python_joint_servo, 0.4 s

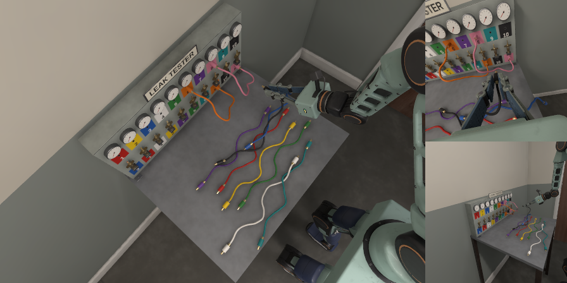R joints 31 42 -12 129 -50 -60 14, 538 -224 155, 87 5 -49, 6 -100 0, 14. Torso joints 406. Base. Camera 319 224 938, 30 -21 -93, -75 -65 -10
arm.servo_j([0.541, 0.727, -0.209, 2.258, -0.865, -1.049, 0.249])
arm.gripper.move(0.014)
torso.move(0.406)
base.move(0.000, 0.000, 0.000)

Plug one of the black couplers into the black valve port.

arm.servo_j([0.538, 0.728, -0.208, 2.253, -0.859, -1.046, 0.247])
arm.gripper.move(0.000)
